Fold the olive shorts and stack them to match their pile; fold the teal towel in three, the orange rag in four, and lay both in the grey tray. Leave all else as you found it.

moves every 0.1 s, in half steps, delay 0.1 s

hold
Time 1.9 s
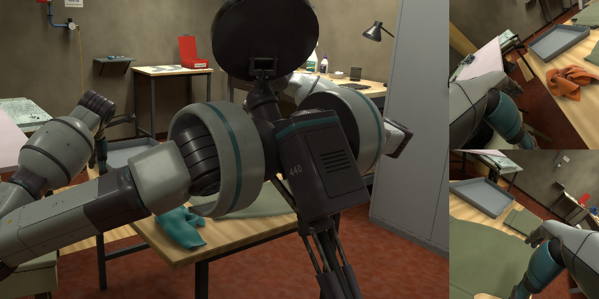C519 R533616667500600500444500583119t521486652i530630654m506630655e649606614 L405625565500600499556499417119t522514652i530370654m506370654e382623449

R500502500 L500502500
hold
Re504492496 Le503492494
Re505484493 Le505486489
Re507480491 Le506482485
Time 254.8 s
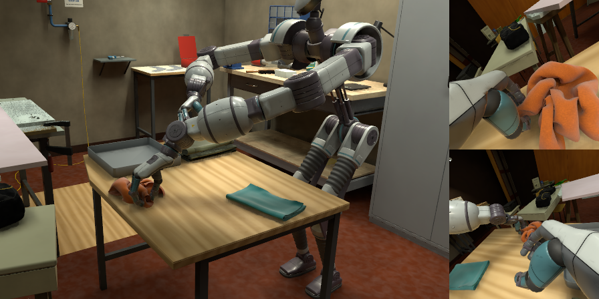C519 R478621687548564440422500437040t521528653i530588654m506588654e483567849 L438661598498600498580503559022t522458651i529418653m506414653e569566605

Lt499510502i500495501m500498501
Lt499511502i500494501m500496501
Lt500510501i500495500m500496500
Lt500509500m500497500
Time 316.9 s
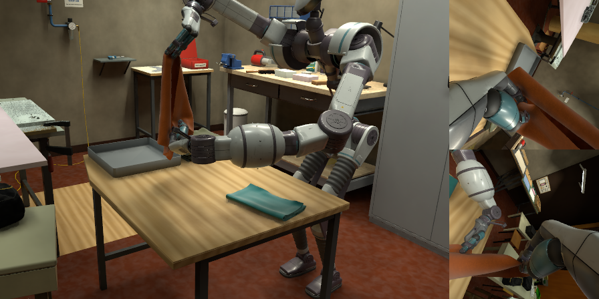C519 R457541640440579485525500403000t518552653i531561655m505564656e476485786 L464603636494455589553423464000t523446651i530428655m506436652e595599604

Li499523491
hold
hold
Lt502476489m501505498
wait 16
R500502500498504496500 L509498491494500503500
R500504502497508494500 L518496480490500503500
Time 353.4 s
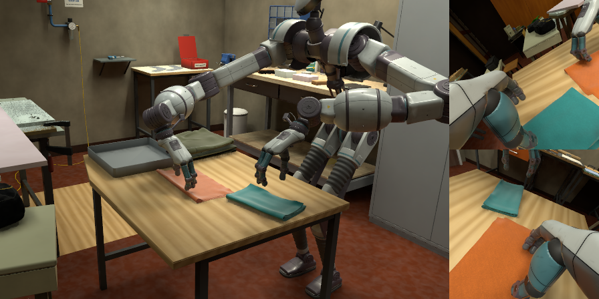C519 R467656632507597525555516418079t521508653i530608654m506608654e480587742 L545635589493600494577509563080t521492653i530392655m505392655e683568590

R503484510490500503500
R505490512488500501500
R506494515488500501500
R510500521488500501500e487510552
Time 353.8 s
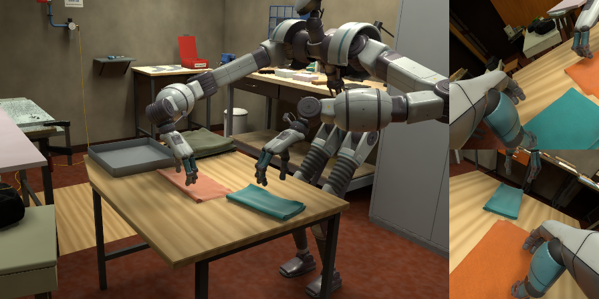C519 R468653633505598517555511417079t521508653i530608654m506608654e478588749 L545635589493600494577509563080t521492653i530392655m505392655e683567590

R513502527488500501500
R516504533486500501500
R516506535486500503500
R516508535486500503500
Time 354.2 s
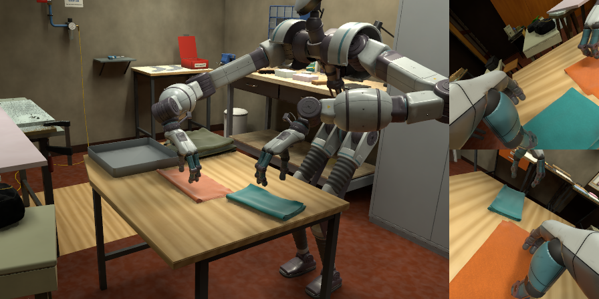C519 R471653639503600508555505417079t521508653i530608654m506608654e476591761 L545635589493600494577509563080t521492653i530392655m505392655e683567590

R515508531488500501500
R511512525490500501500
R508512515492500501500
R505520510
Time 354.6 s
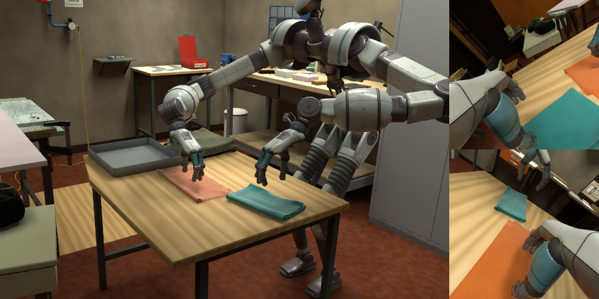C519 R473655644501600500555499416079t521508653i530608654m506608654e475595773 L545635590493600494577509563080t521492653i530392655m505392655e683567590

R503524508
R501528506
R500526504
R500516500
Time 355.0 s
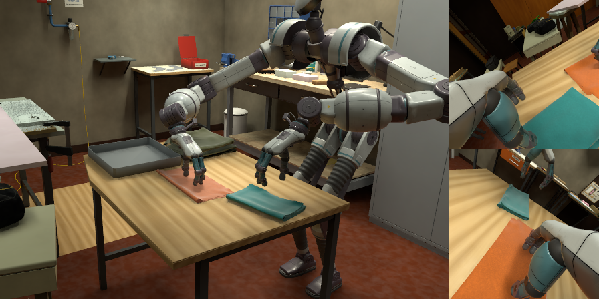C519 R474660646501600499555498417079t521508653i530608654m506608654e477598776 L545635589493600494577509563080t521492653i530392655m505392655e683568590

hold
hold
hold
R500502500
R500506500
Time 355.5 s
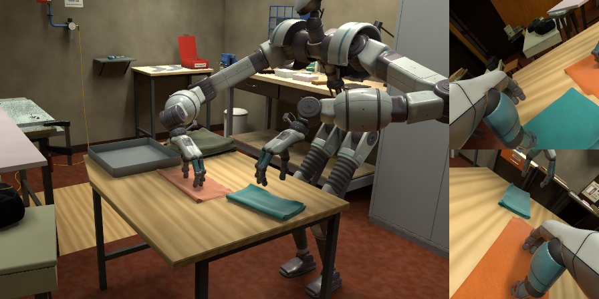C519 R474661646501600499555498417079t521508653i530608654m506608654e477599776 L545635589493600494577509563080t521492653i530392655m505392655e683568590

hold
hold
R500494496
R499486492
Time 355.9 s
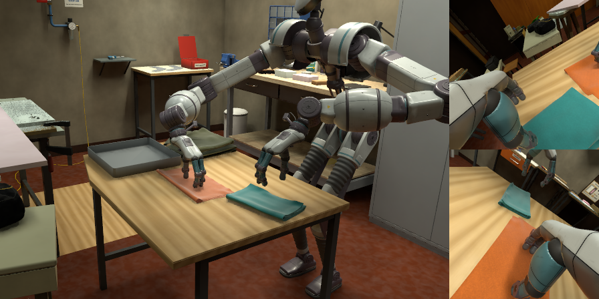C519 R474662646501600499555499416080t521508653i530608654m506608654e477599775 L545635589493600494577509563080t521492653i530392655m505392655e683568590

R500484486e495488490
R500488482
R497494474
R499500470
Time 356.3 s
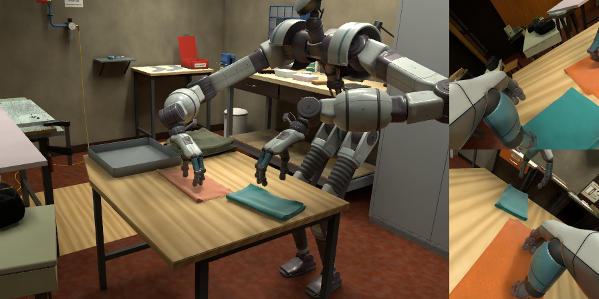C519 R474659642501600499555498416080t521508653i530608654m506608654e476597773 L545635590493600494577509563080t521492653i530392655m505392655e683568590

R497500470
R495502474
R496508482
R497514490
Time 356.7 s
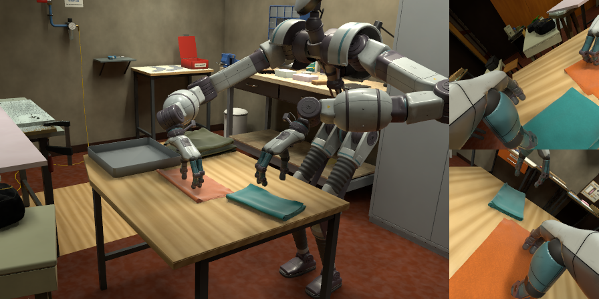C519 R473659637501600499555498417080t521508653i530608654m506608654e477597767 L545635589493600494577509563080t521492653i530392655m505392655e683568590

R495512494
R493504495
R491500493
R489500493
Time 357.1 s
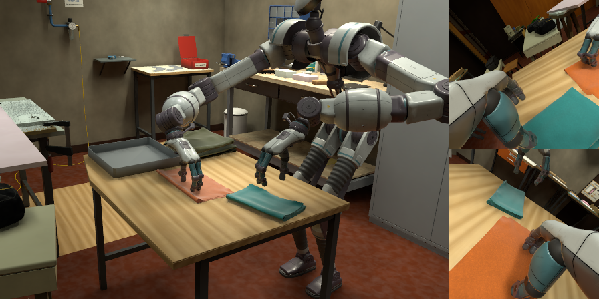C519 R472661635501600499555498417080t521508653i530608654m506608654e478598764 L545635589493600494577509563080t521492653i530392655m505392655e683568590

R489500493
R489498491
R489500491
R491500493
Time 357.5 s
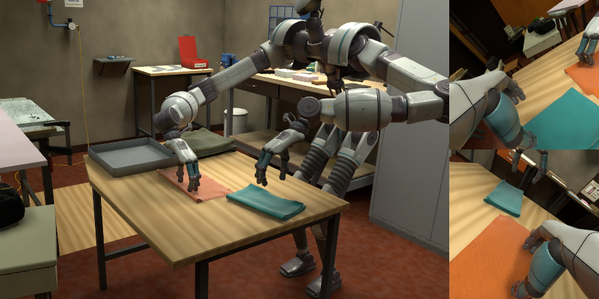C519 R470661633501600499555498417080t521508653i530608654m506608654e479597762 L545635589493600494577509563080t521492653i530392655m505392655e683568590

R493500493
R493500495
R496500496
hold
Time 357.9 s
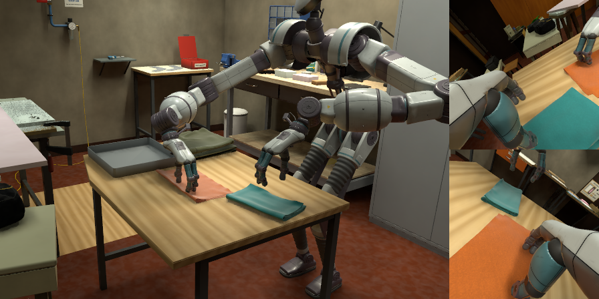C519 R468661632501600499555498417080t521508653i530608654m506608654e479597760 L545635589493600494577509563080t521492653i530392655m505392655e683568590

R500500500
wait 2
R496500498
R493500495
R491500493
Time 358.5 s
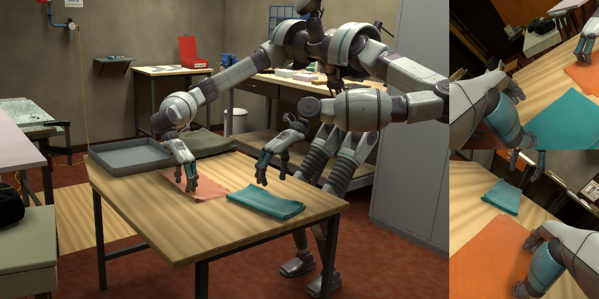C519 R468661632501600499555498417080t521508653i530608654m506608654e479597760 L545635589493600494577509563080t521492653i530392655m505392655e683568590

R491500493
R491500493
R493500493
hold
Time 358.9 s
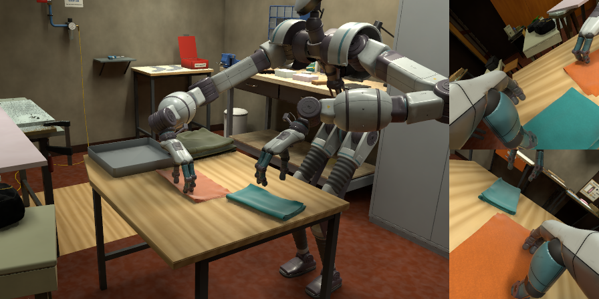C519 R466661631501600499555498417080t521508653i530608654m506608654e479596757 L545635589493600494577509563080t521492653i530392655m505392655e683568590

hold
hold
R500490502
R500480502e493488507
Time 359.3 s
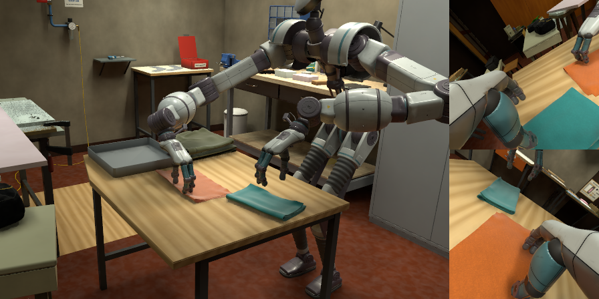C519 R465661630501600499555498417080t521508653i530608654m506608654e480596757 L545635589493600494577509563080t521492653i530392655m505392655e683568590

R500478502e491486509
R502484504e493492509 Le498492498
R507492511e496500519
R510496521500502500500e495502529
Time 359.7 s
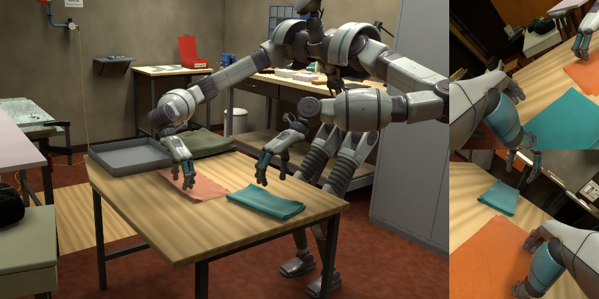C519 R466658631501600499555498416080t521508653i530608654m506608654e478594758 L545635590493600494577509563080t521492653i530392655m505392655e683567590

R518500532e494506541
R520498538e493506547
R523500542e493506549
R522500540500502498500
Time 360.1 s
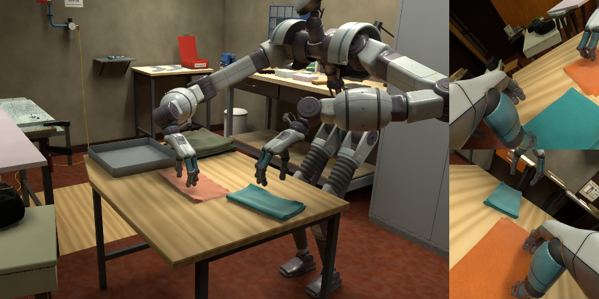C519 R469657637500600499554499416080t521508653i530608654m506608654e477595766 L545635589493600494577509563080t521492653i530392655m505392655e683566589

R518502532
R513504523
R507512513502500500500
R505522510
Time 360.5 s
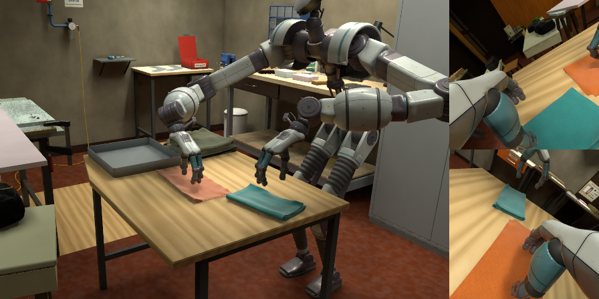C519 R473657644501600498553498415080t521508653i530608654m506608654e476596774 L545635590493600494577509563080t521492653i530392655m505392655e683566589

R503526506
R500526504
R500514502
R500506502
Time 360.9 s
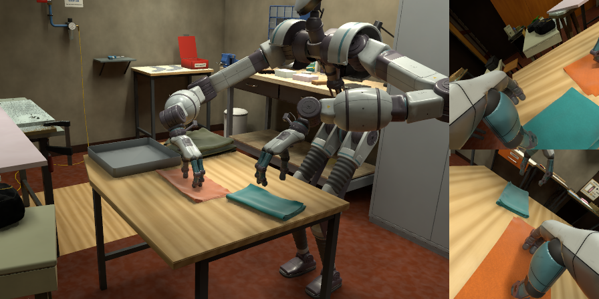C519 R474662645501600499553499415080t521508653i530608654m506608654e477598775 L545635589493600494577509563080t521492653i530392655m505392655e683566589

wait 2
Rt500503500i500499500
Rt501507500i500496500m500498500
Rt501511500i499493500m500497500
Rt501513500i499492500m500496500
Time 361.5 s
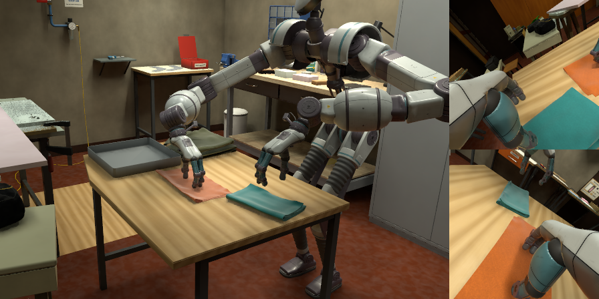C519 R474662645500600499553499415078t521509653i530606654m506608654e477598775 L545635590493600494577509563080t521492653i530392655m505392655e683566589

Rt501519499i500489500m500493500
Rt501518498i500489499m500492499
Rt501517498i500489499m500491499
Rt500508499m500493499
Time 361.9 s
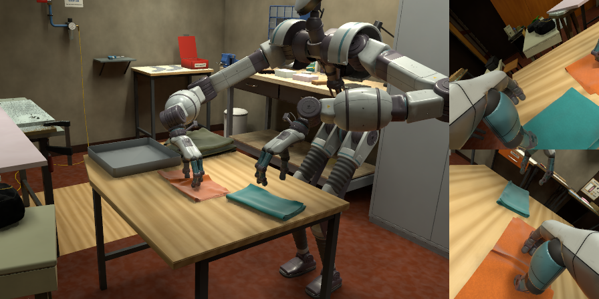C519 R473662645500600500553499415051t522526652i530594654m506601654e477598775 L545635590493600494577509563080t521492653i530392655m505392655e683566589

Rt500502500i500497500m500496500
Rt500494502i500503501m500500501
Rt499488502i500508501m500503501
Rt499486502i500508501m500503501
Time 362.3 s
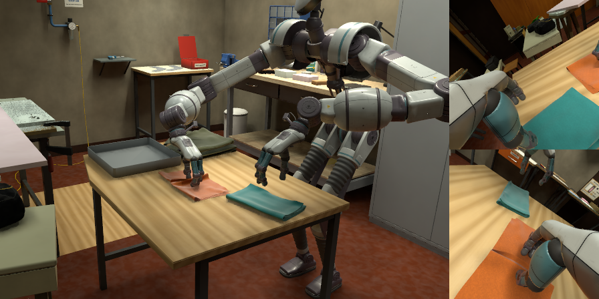C519 R474662645501600499553499415039t522532652i529589654m506595654e477598775 L545635590493600494577509563080t521492653i530392655m505392655e683566589

Rt500486501
Rt500488500
Rt500490500i500501500
Rt500492500
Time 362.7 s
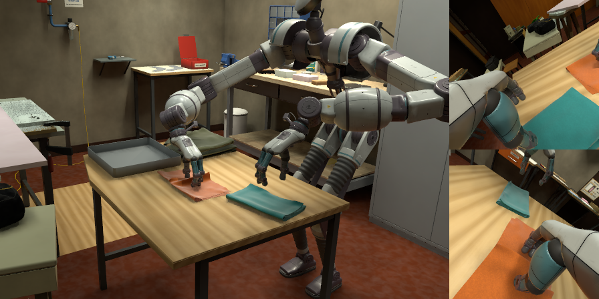C519 R474662645501600499553499415056t521521653i530597655m506597654e477598775 L545635589493600494577509563080t521492653i530392655m505392655e683566589

Rt500501501i500499500
Rt501510500i500495500m500498500
Rt501519498i500489498m500495499
Rt502526495i500485497m500492498
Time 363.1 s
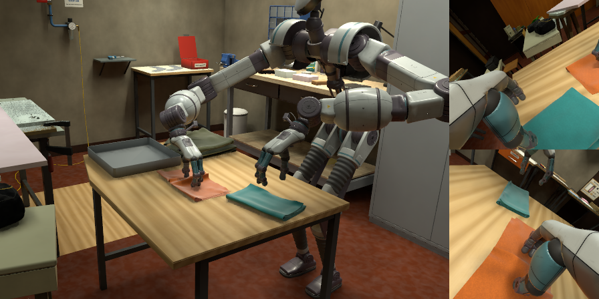C519 R474662645500600499553499415058t521518653i530595655m506597654e477598775 L545635590493600494577509563080t521492653i530392655m505392655e683566589

Rt502527494i500484497m500490498
Rt501515497i500490498
Rt500501501i500497500m500495500
Rt499494503i500502501m500498501
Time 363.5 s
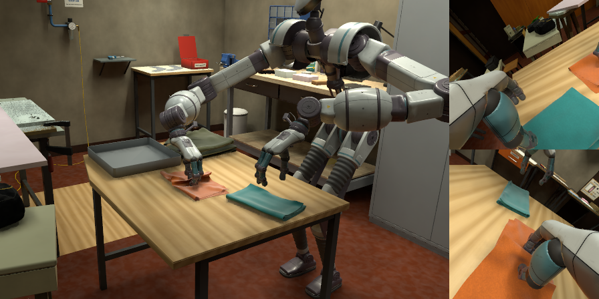C519 R474662645501600499553499415015t523547648i529578652m506587652e477599775 L545635589493600494577509563080t521492653i530392655m505392655e683566589

Rt499493503i500503502
Rt499489503i500506502m500502502
Rt499485503i500509502m500504502
Rt499484503i500508501m500504501
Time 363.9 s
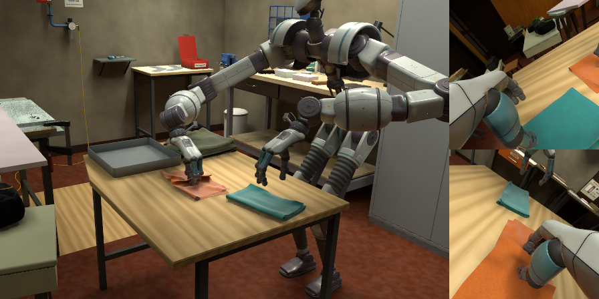C519 R474662645501600499553499415021t522542651i529581654m506585653e477599775 L545635589493600494577509563080t521492653i530392655m505392655e683566589

Rt500485502m500504500
Rt500487501i500502500
Rt500489501m500501500
Rt500491501
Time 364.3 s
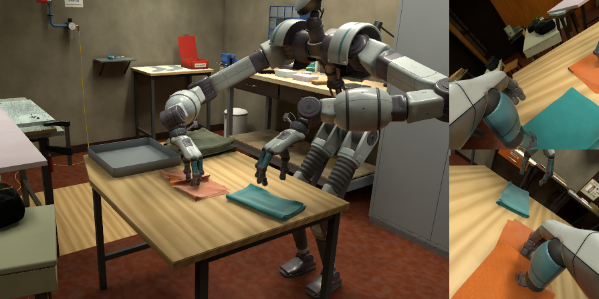C519 R474662645501600499553499415040t521529653i530589655m506590654e477598775 L545635589493600494577509563080t521492653i530392655m505392655e683566589

Rt500500501i500498500m500497500
Rt501507499i500495499m500498499
Rt501517497i500489498m500495499
Rt502525494i500485496m500493498
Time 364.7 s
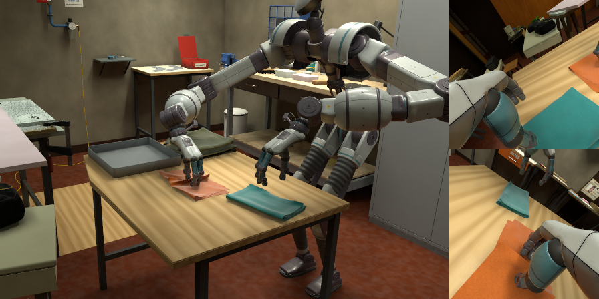C519 R474662645500600500553499415039t521528653i530587654m506588654e477598775 L545635590493600494577509563080t521492653i530392655m505392655e683566589

Rt503526493i500485496m500491498
Rt499490503i500507502m500502501
Rt498486505i500509503m500503502
Rt499496502i500501501m500500501
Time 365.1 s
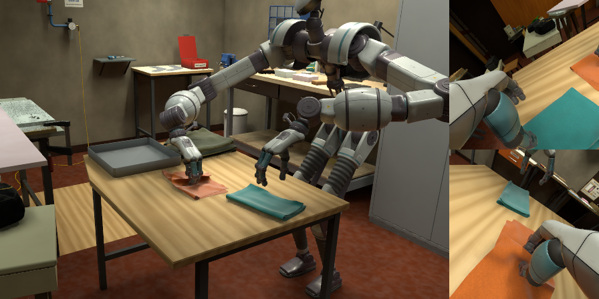C519 R474662645501600499553499415008t523549649i530574652m506581652e477599775 L545635589493600494577509563080t521492653i530392655m505392655e683566589

Rt501507498i500493498m500496499
Rt501507498i500493499m500495499
Rt500502500i500498500m500498500
Rt500505499i500496500m500497500
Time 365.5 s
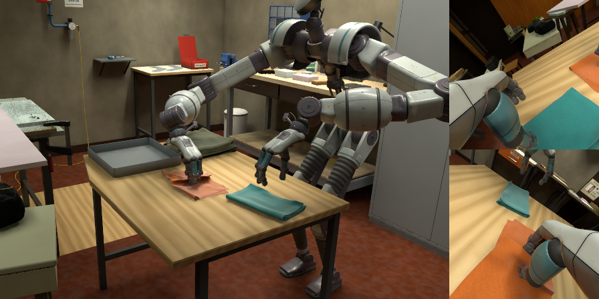C519 R473662645501600499553499415011t522546650i530574652m506581653e477599775 L545635590493600494577509563080t521492653i530392655m505392655e683566589

Rt501510497i500493498m500496499
Rt502518494i500488496m500493498
Rt502516494i500489496m500493498
Rt502516494i500487496m500494499
